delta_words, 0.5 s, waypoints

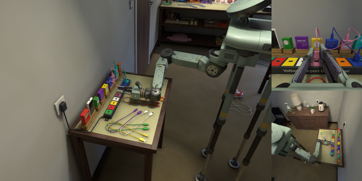R -109 797 1112, -97 3 25, 25 0 97, 16. Base. Camera 872, 0 58 81, 100 0 0

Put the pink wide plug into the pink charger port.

R down 13 close 16 B500500500
